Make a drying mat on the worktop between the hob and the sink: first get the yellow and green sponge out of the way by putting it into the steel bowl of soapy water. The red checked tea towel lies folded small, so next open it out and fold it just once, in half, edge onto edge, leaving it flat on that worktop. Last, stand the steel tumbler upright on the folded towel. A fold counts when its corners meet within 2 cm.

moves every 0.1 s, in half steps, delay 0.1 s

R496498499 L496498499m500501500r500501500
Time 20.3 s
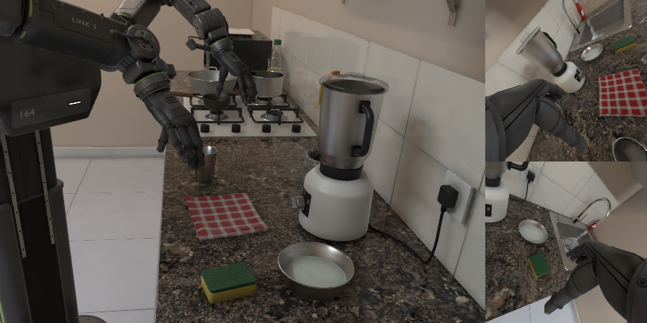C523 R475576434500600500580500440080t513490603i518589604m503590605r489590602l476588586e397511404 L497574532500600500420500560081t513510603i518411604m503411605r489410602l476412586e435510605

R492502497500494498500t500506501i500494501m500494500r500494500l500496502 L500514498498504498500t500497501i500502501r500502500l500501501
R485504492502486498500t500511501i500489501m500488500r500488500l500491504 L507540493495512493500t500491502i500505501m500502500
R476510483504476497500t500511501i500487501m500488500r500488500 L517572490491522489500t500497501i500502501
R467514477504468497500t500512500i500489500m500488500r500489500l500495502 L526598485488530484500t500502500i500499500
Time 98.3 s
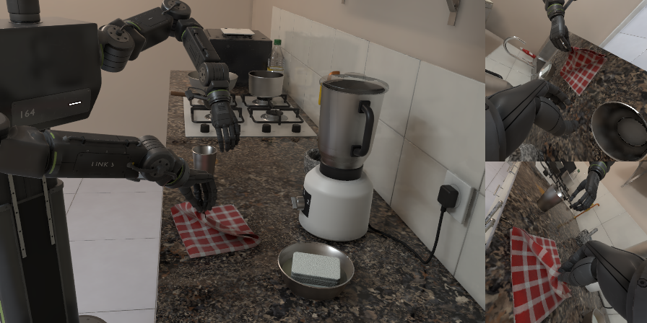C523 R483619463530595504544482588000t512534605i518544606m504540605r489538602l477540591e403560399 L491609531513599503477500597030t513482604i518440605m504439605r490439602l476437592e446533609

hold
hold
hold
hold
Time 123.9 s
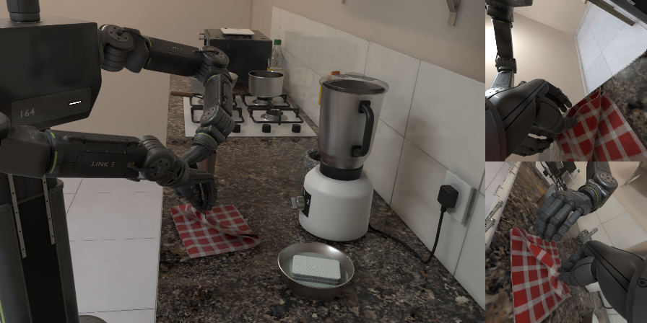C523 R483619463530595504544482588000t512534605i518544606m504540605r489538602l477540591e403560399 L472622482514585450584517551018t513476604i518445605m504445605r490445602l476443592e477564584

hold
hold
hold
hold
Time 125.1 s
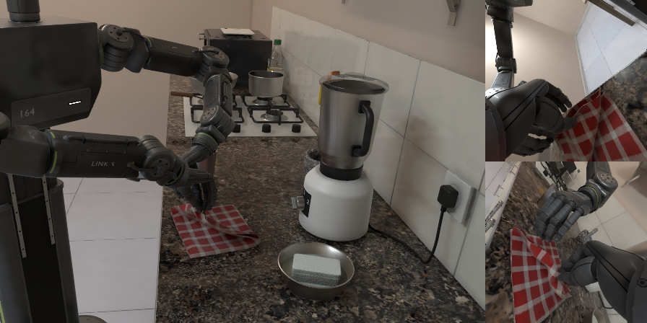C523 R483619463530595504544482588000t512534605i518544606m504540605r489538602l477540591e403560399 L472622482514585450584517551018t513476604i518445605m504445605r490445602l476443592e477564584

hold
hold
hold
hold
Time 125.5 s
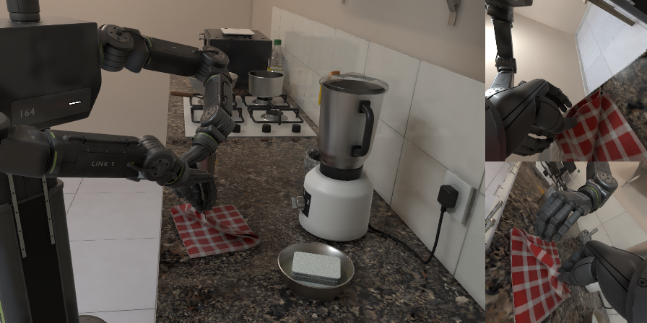C523 R483619463530595504544482588000t512534605i518544606m504540605r489538602l477540591e403560399 L472622482514585450584517551018t513476604i518445605m504445605r490445602l476443592e477564584

hold
hold
hold
hold
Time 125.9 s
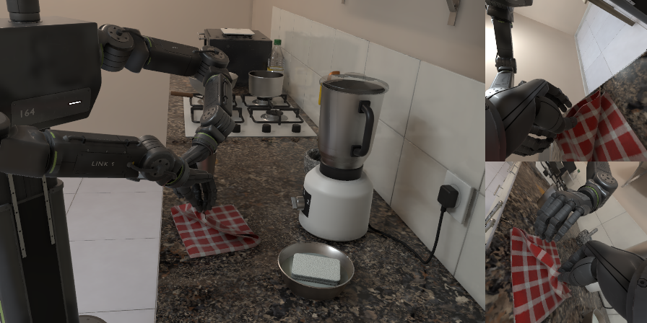C523 R483619463530595504544482588000t512534605i518544606m504540605r489538602l477540591e403560399 L472622482514585450584517551018t513476604i518445605m504445605r490445602l476443592e477564584

hold
hold
hold
hold
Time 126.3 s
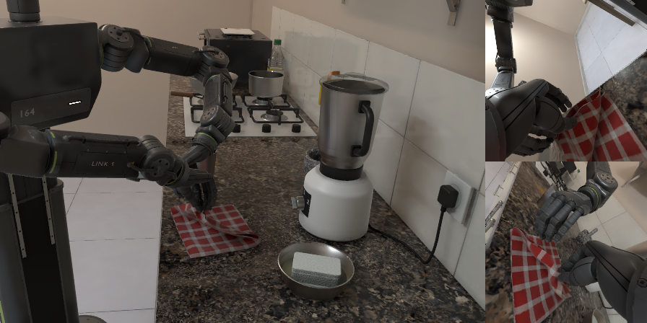C523 R483619463530595504544482588000t512534605i518544606m504540605r489538602l477540591e403560399 L472622482514585450584517551018t513476604i518445605m504445605r490445602l476443592e477564584

hold
hold
L496500499500498500500
L496502499497490508500
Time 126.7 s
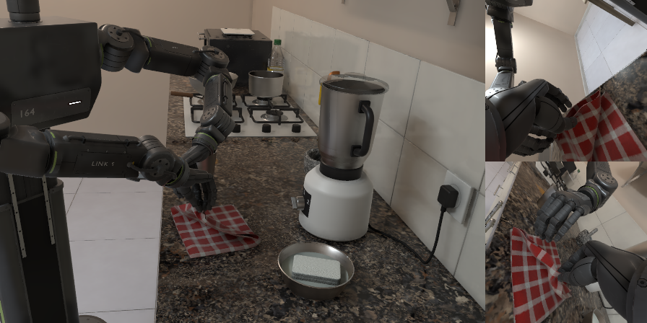C523 R483619463530595504544482588000t512534605i518544606m504540605r489538602l477540591e403560399 L472622482514585450584517551018t513476604i518445605m504445605r490445602l476443592e477564584

L496506499494482515500
L498508500491474521500
L496508499489472525500
L496508501491474523500
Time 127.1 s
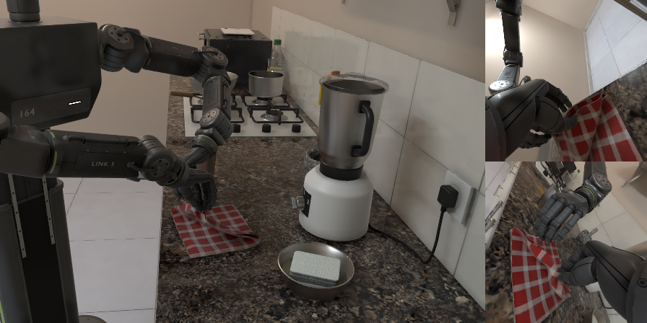C523 R483619463530595504544482588000t512534605i518544606m504540605r489538602l477540591e403560399 L472623482512585448577525559018t513476604i518445605m504445605r490445602l476443592e476564585

L496506501491478519500
hold
L498502500
L499508494500498502500
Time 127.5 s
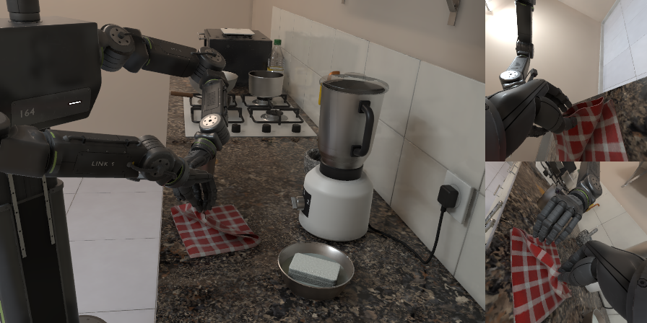C523 R483619463530595504544482588000t512534605i518544606m504540605r489538602l477540591e403560399 L472624482509583446566535566018t513476604i518445605m504445605r490445602l476443592e474566587

L499516490
L500520486
L500522484
L500522484
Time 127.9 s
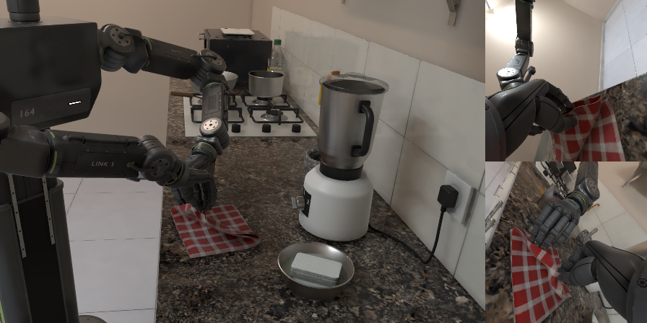C523 R483619463530595504544482588000t512534605i518544606m504540605r489538602l477540591e403560399 L472626481509584446566536566018t513476604i518445605m504445605r490445602l476443592e475567586

L500522486
L499514490
hold
hold
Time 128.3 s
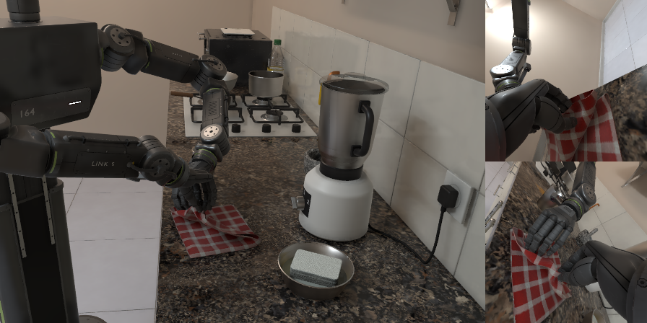C523 R483619463530595504544482588000t512534605i518544606m504540605r489538602l477540591e403560399 L473630478509584446566536566018t513476604i518445605m504445605r490445602l476443592e475571583

L496500499
hold
hold
hold
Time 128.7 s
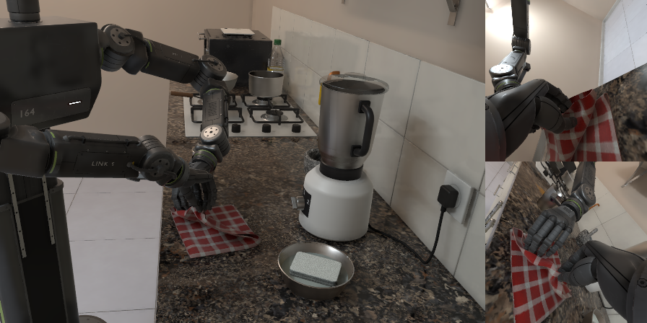C523 R483619463530595504544482588000t512534605i518544606m504540605r489538602l477540591e403560399 L473630478509584446566536566018t513476604i518445605m504445605r490445602l476443592e476571583

hold
hold
hold
L495500495t500495500i500505500m500505500r500505500l501505500e507498493
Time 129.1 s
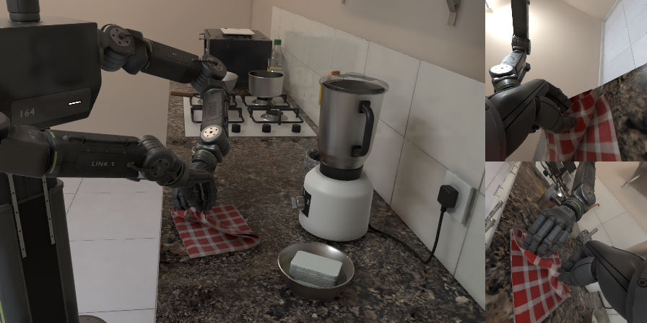C523 R483619463530595504544482588000t512534605i518544606m504540605r489538602l477540591e403560399 L473630478509584446566536566018t513476604i518445605m504445605r490445602l476443592e476571583

L493500491
L491500489i500505500m500506500r500505500l500505500
L491500489t500496500i500505500m500506500r500505500l500505500
Lt500496500i500505500m500506500r500505500l500505500
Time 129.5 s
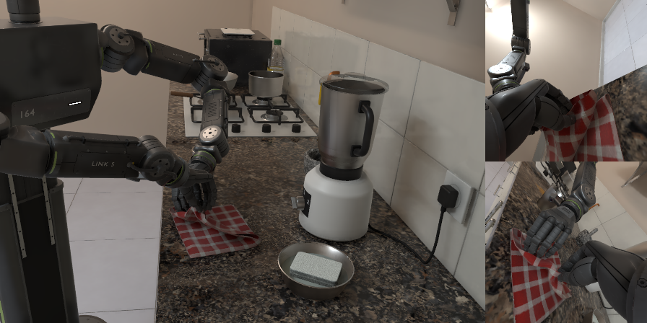C523 R483619463530595504544482588000t512534605i518544606m504540605r489538602l477540591e403560399 L472630477509583446566536566009t513472604i518450605m504450606r490450602l477448592e476571582

Lt500496500i500506500m500506500r500505500l500505500
L496498499t500496500i500506500m500506500r500505500l500505500
Lt500496500i500506499m500506499r500505500l500505500
Lt500494500i500506498m500505499r500506500l500505500
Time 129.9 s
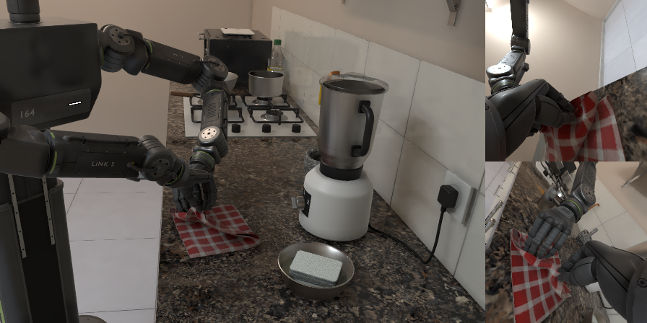C523 R483619463530595504544482588000t512534605i518544606m504540605r489538602l477540591e403560399 L472631476509584446566536566000t513468605i518456606m503458606r490457602l476455592e477571581

Li500504499m500502499l500505500
Lt501483494i498510496m500506497
Lt503470486i497517492m501510495
Lt505463477i497523488m502513493
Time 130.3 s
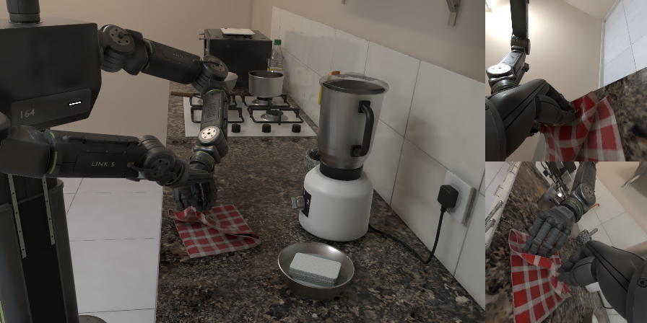C523 R483619463530595504544482588000t512534605i518544606m504540605r489538602l477540591e403560399 L472631476509584446566536566000t512468606i518457606m503459606r490461603l476460592e477571581

hold
Lt505464478
hold
hold
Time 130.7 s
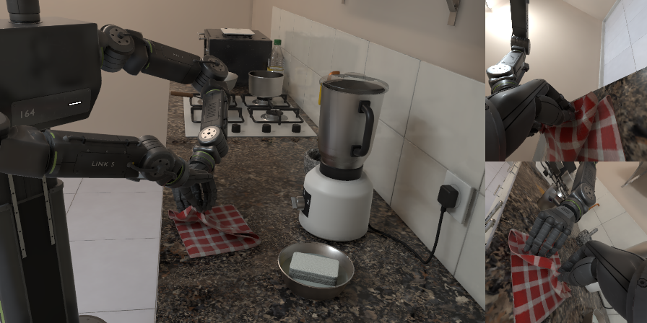C523 R483619463530595504544482588000t512534605i518544606m504540605r489538602l477540591e403560399 L472631476509584446566536566000t513466605i518457606m503463605r490461603l476460592e477571581

hold
hold
hold
hold
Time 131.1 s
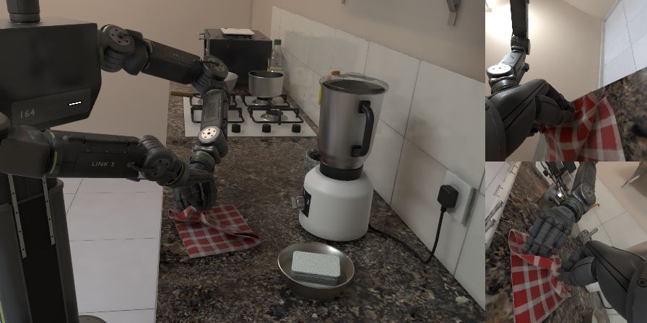C523 R483619463530595504544482588000t512534605i518544606m504540605r489538602l477540591e403560399 L472631476509584446566536566000t513466605i518457606m503463605r490462603l476460592e477571581

hold
hold
hold
hold
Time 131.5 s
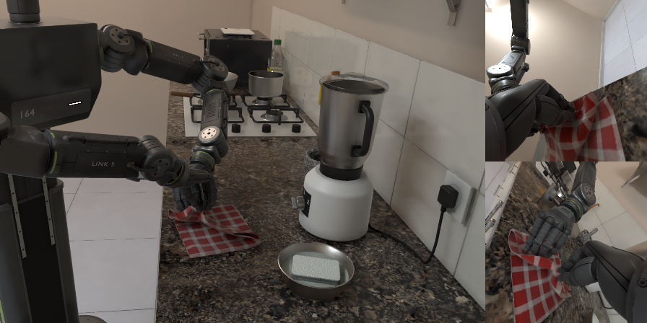C523 R483619463530595504544482588000t512534605i518544606m504540605r489538602l477540591e403560399 L472631476509584446566536566000t513466605i518457606m503463605r490462603l476460592e477571581

hold
hold
hold
hold
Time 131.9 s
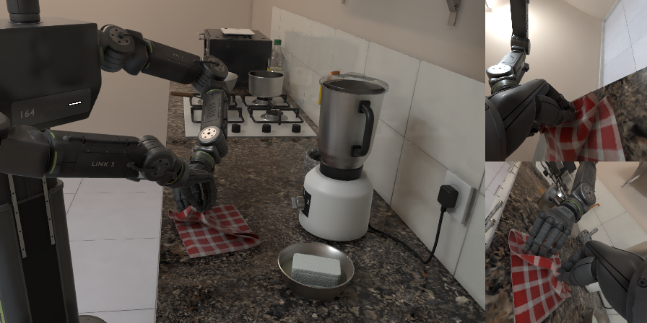C523 R483619463530595504544482588000t512534605i518544606m504540605r489538602l477540591e403560399 L472631476509584446566536566000t513466605i518457606m503463605r490462603l476460592e477571581

hold
hold
hold
hold
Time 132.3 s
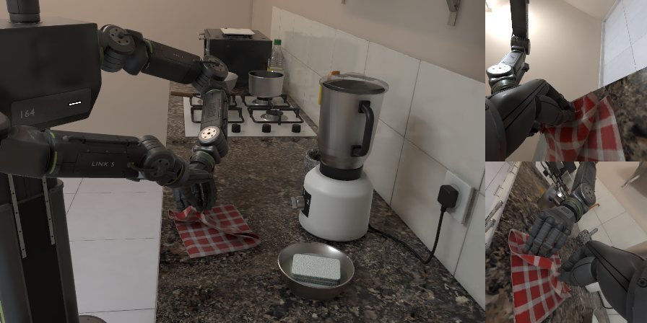C523 R483619463530595504544482588000t512534605i518544606m504540605r489538602l477540591e403560399 L472631476509584446566536566000t513466605i518457606m503463605r490462603l476460592e477571581

hold
hold
hold
hold
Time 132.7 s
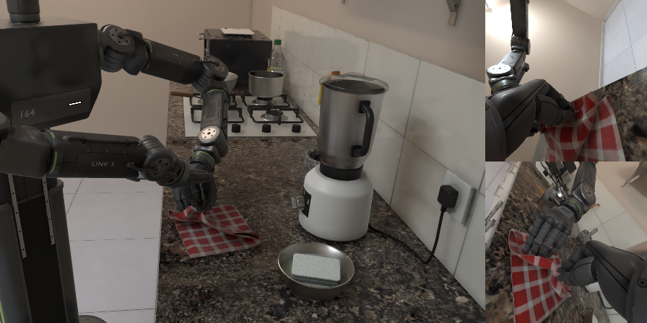C523 R483619463530595504544482588000t512534605i518544606m504540605r489538602l477540591e403560399 L472631476509584446566536566000t513466605i518457606m503463605r490462603l476460592e477571581

hold
hold
hold
R507498509
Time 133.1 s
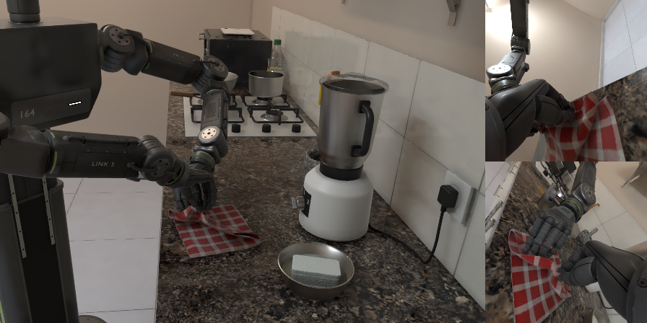C523 R483619463530595504544482588000t512534605i518544606m504540605r489538602l477540591e403560399 L472631476509584446566536566000t513466605i518457606m503463605r490462603l476460592e477571581

R516496518t504530485i498481491m501492496
R521496525t503523490i498485494m500494497
R519496527t502518493i499487495m499494497e525494523
R512496518t501515495i497489496m499495498e518494517
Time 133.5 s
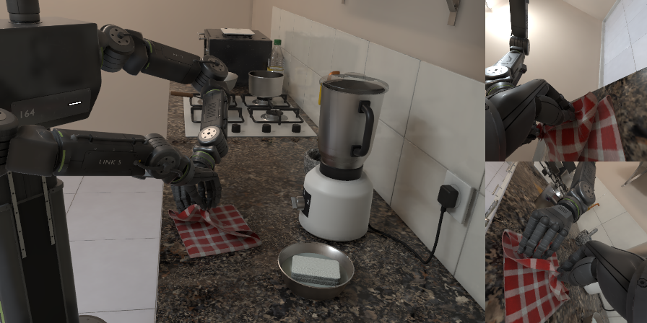C523 R486619466530595504544482588000t513534605i521543606m504540606r489538602l477540591e405560401 L472631476509584446566536566000t513466605i518457606m503463605r490462602l476460592e477571581

Rt500513496i495492497
Rt501512496i496493497
Rt501510497m500497499 L496498497
Rt501509497i498493497
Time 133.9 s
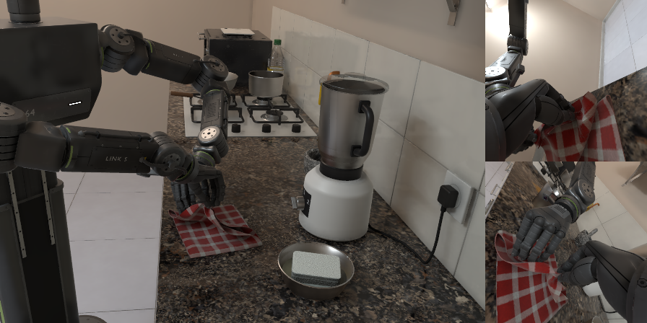C523 R487618467530595504544483588000t512534605i519543606m504540606r489538602l477540591e407559403 L472631476509584446566536566000t513466605i518457606m503463605r490462602l476460592e477571581

Ri498494498
Rt501508498
Rm500498499 Le494512503
Le487522504
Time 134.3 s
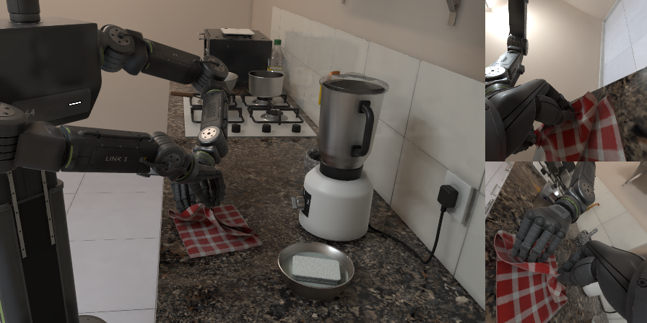C523 R487618467530595504544482588000t512533606i518543606m503539606r489538602l477540591e407559403 L472631476509584446566536566000t513466605i518457606m503463605r490462602l476460592e477571581

Le483528508
Ri499494498 L497500506502494500500
L498500514506482501500e487500519
Rt501507498 L499500524510470503500
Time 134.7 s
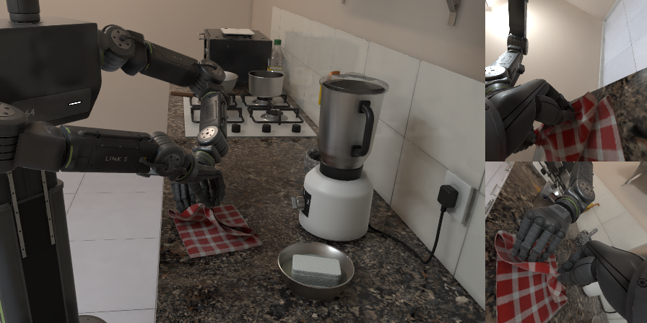C523 R487618467530595504544482588000t512534606i518543606m503539606r489538602l477540591e407559403 L472631476509584446565536567000t513466605i518457606m503463605r490462602l476460592e475574582

L500498530513462506500
L500498532515460506500
L498496532513460506500
L498498530513460506500
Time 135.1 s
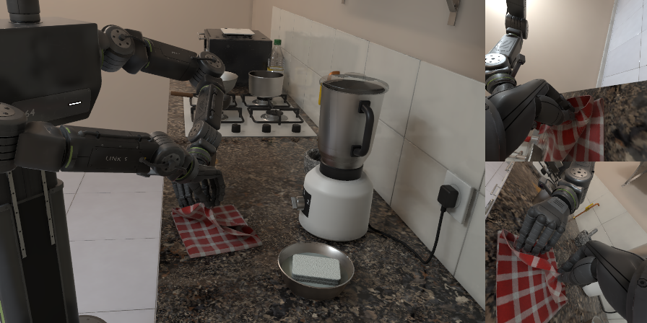C523 R487618467530595504544482588000t512534606i518543606m503539606r489538602l477540591e407559403 L473631482518588456548531582000t513466605i518457606m503463605r490462602l476460592e474569586

L500500530513458506500
L504504529513456506500
L508508527513454506500
L513512526516454504500
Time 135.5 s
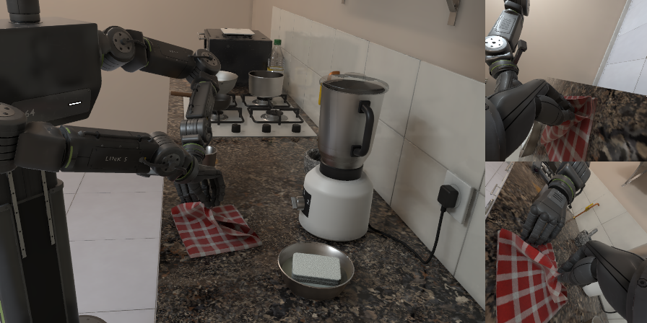C523 R487618467530595504544482588000t512534606i518543606m503539606r489538602l477540591e407559403 L473632488523592468527525593000t513466605i518457606m503464605r490462602l476460592e470568591

L513512526516456504500
L511512524514458504500
L509512521512460504500
L506508517510470503500
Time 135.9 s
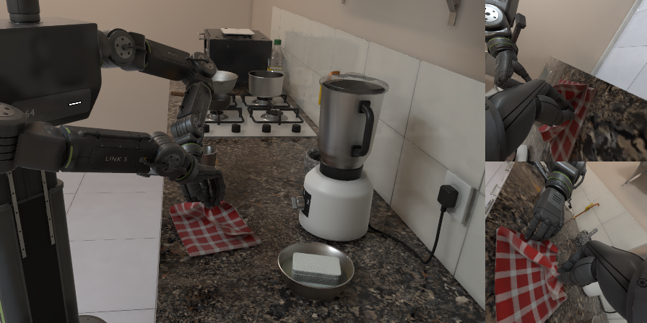C523 R487618467530595504544482588000t512534606i518543606m503539606r489538602l477540591e407559403 L476634492527595483502518598000t513466605i518457606m503464605r490462602l476460592e467571593

hold
L499500506504492501500
L498500502
hold
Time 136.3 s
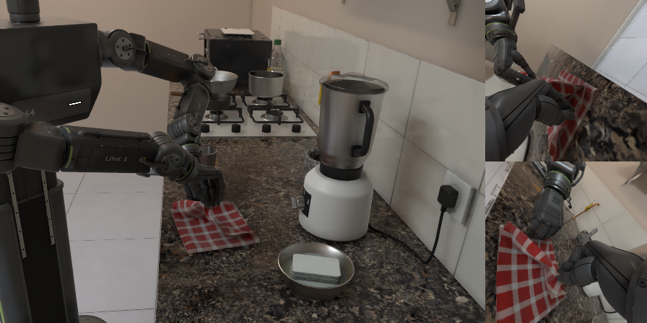C523 R487618467530595504544482588000t512534606i518543606m503539606r489538602l477540591e407559403 L477635494527596489492514599000t513465605i518457606m503464605r490462602l476460592e466573593

hold
hold
hold
hold
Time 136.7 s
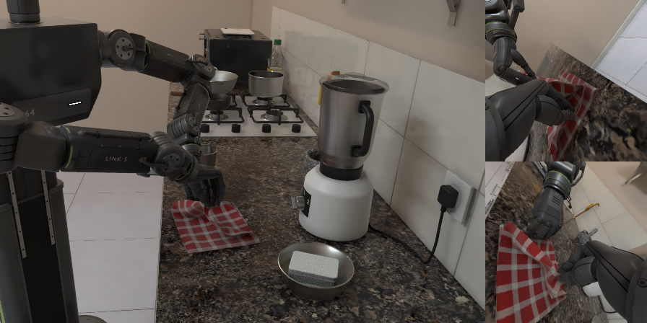C523 R487618467530595504544482588000t512534606i518543606m503539606r489538602l477540591e407559403 L477635494527596489491514599000t513465605i518457606m503464605r490462602l476460592e466573593

hold
hold
hold
hold
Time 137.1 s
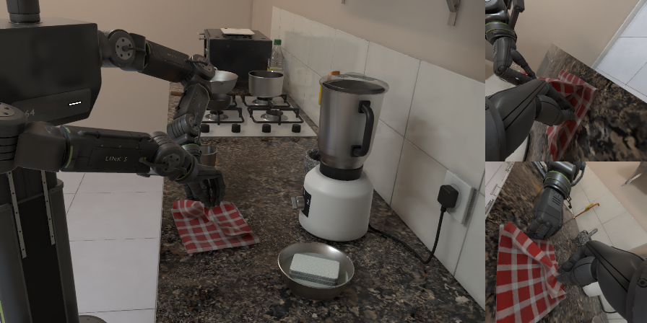C523 R487618467530595504544482588000t512534606i518543606m503539606r489538602l477540591e407559403 L477635494527596489491514599000t513465605i518457606m503464605r490462602l476460592e466573593

hold
hold
hold
hold
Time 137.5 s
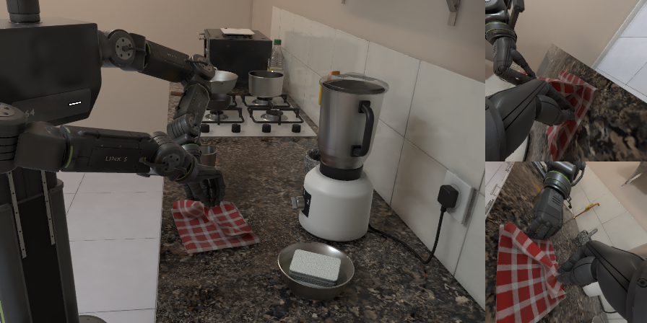C523 R487618467530595504544482588000t512534606i518543606m503539606r489538602l477540591e407559403 L477635494527596489491514599000t513465605i518457606m503464605r490462602l476460592e466573593

hold
hold
hold
hold
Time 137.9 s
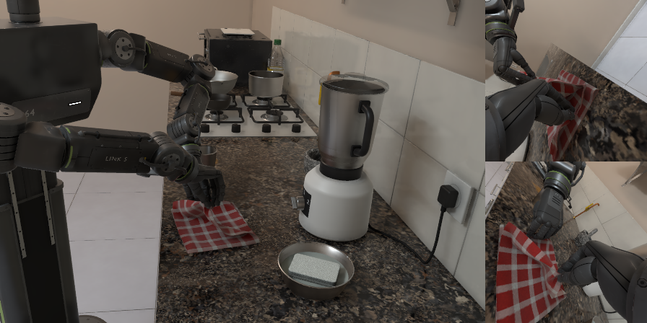C523 R487618467530595504544482588000t512534606i518543606m503539606r489538602l477540591e407559403 L477635494527596489491514599000t513465605i518457606m503464605r490462602l476460592e466573593

hold
R489500490 Lt505465479
R481500479t502515495i499490496m501496498 L500496500t504473485i498516492m501502497r499496500l499496501
R475500473t504527488i498484493m501493496 L506482501504496503500t501494496i499499499m500489500r499489501l498486501
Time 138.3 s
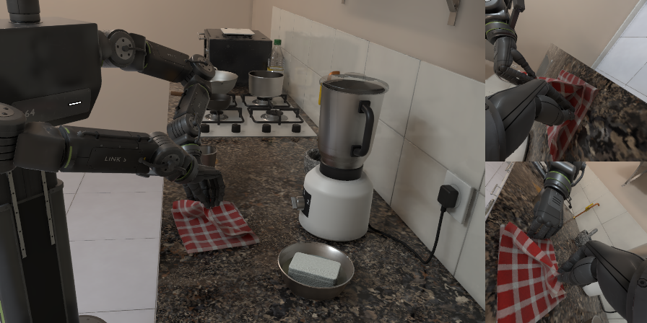C523 R487618467530595504544482588000t512534606i518543606m503539606r489538602l477540591e407559402 L477635494527596489491514599000t513465605i518457606m503464605r490462602l476460592e466573593

R478500471t506537479i497478489m501490494 L518468502507492505500t500515500i500486500m500481501r498479500l499481501
R482500482t506538478i496477488m501489493 L542466504511488508500t500520500i500483499m499480501r500484500l501483499
L568474505513484508500t500520501i500484499m500486500r501492499
L582486505513484508500t500508500i500492500m500492500r501494499l501494499
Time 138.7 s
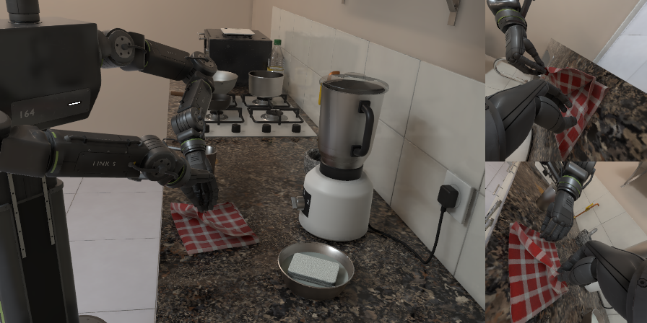C523 R483619463531595504544482588000t512535605i519543606m504540606r489538602l477540591e403560399 L481631495525597494486509599023t513479604i518442605m503444605r488443603l476441592e467571593

L582494505511486506500i500498500l501496500
L572496503509488505500l501498500
L556498503508490503500
L534498502
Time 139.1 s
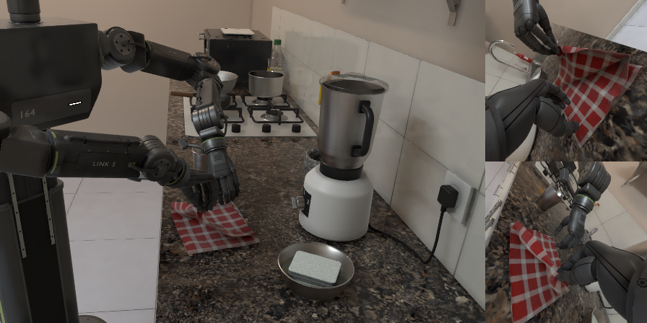C523 R483619463530595504544482588000t512535605i519543606m504540606r489538602l477540591e403560399 L495630496521598503478502598033t513483604i518438605m503438605r489438602l477436592e470570590

hold
hold
hold
hold
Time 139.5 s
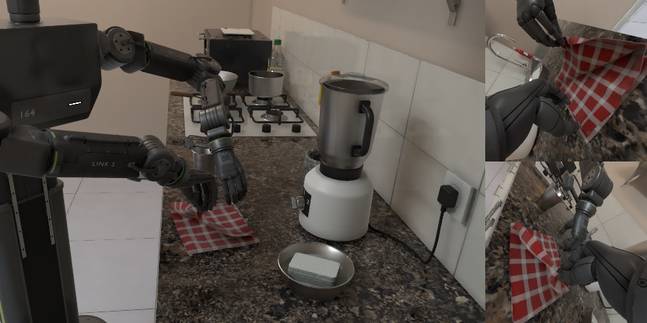C523 R483619463530595504544482588000t512535605i519543606m504540606r489538602l477540591e403560399 L498630496520598505476500597033t513483604i518438605m503438605r489438602l477436592e471571589

hold
hold
L493504505502492500500
L490512511502482500500
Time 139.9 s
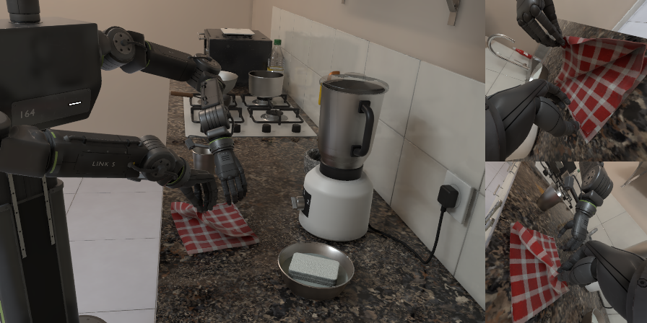C523 R483619463530595504544482588000t512535605i519543606m504540606r489538602l477540591e403560399 L498630496520598505476500597033t513483604i518438605m503438605r489438602l477436592e471571589

L488520515502474500500
L488526517502472500500
L488530513502478500500
L491532509
